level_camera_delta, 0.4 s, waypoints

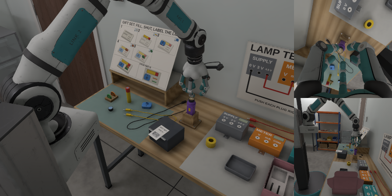R 176 596 850, 9 99 6, -91 10 -41, 46, tips 0 -31 147, 29 -9 147, 18 25 146, -18 25 146, -30 -10 147. Camera 1601, -4 59 80, 100 6 0

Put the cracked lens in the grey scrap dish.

R490506519493496509501t500499500i499500500m500500500r500499500l500500500
